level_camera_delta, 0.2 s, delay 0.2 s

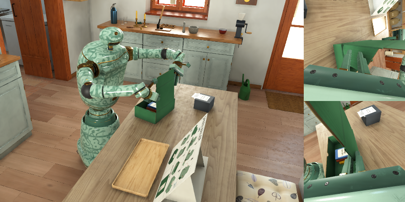R 59 721 1386, 48 57 67, 80 2 -60, 8. L 180 714 1604, -16 67 -72, -67 -61 -42, 17. Base. Camera 893, 2 47 88, 100 -4 0

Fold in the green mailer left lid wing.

R497500503496501495492 L473507483489508508501 B500500500
